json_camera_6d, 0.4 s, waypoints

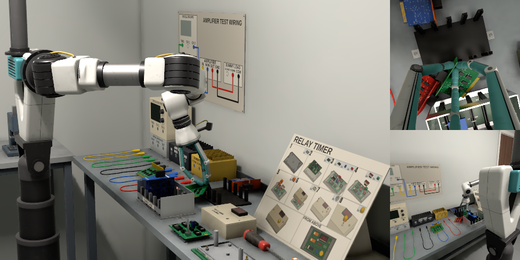R 30 173 2157, 34 92 21, -30 32 -90, 4, tips 0 -8 200, 7 4 200, -7 4 200. Base. Camera 676, 0 -98 -21
{"arm": {"position": [0.030, 0.173, 2.157], "rotation": [0.891, -0.240, -0.385, -0.303, 0.318, -0.898], "gripper": 0.004, "thumb": [0.000, -0.008, 0.200], "index": [0.007, 0.004, 0.200], "middle": [-0.007, 0.004, 0.200]}, "base": [0.000, 0.000, 0.000]}

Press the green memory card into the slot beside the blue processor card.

{"arm": {"position": [0.030, 0.173, 2.157], "rotation": [0.891, -0.240, -0.385, -0.303, 0.318, -0.899], "gripper": 0.013, "thumb": [0.000, 0.010, 0.192], "index": [-0.015, -0.008, 0.189], "middle": [0.014, -0.008, 0.189]}, "base": [0.000, 0.000, 0.000]}
